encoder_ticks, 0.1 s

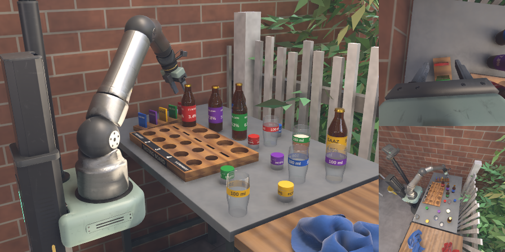R joints -35 41 19 72 -35 52 53, 560 468 128, 41 8 -91, 22 -98 1, 66. Torso joints 413. Base. Camera -235 -1000 522, 47 83 -32, 86 -50 -3
1646,2515,2263,2869,1653,2641,2649,66,413,0,0,2048

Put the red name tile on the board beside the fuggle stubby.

1640,2528,2257,2867,1648,2629,2655,66,413,0,0,2048
